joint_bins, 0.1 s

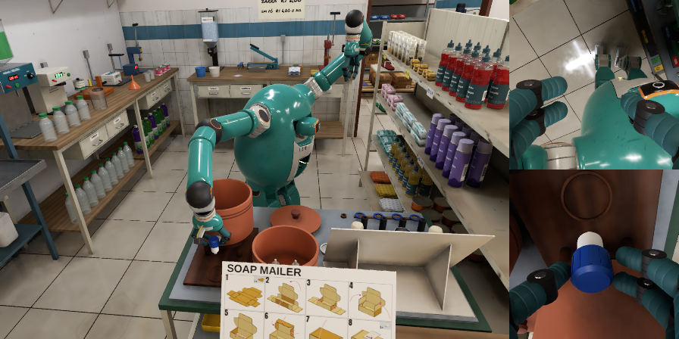R joints 50 106 -78 49 132 -94 108, 207 -719 968, -17 29 -94, -91 -40 4, 34, tips 0 -28 145, 12 25 146, -12 23 145. L joints 132 71 -59 108 -39 115 -6, 254 167 1311, 0 0 -100, 0 -100 0, 43, tips 0 31 145, 12 -30 146, -12 -30 146. Torso joints 479. Base. Camera 834 -1298 1666, -54 70 -47, 80 60 -4

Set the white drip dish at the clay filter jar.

128 128 128 128 128 128 128 78 128 128 128 128 129 128 128 129 128 128 128 128 128 128 128 128 88 128 128 128 128 128 128 128 128 128 128 128 128 128
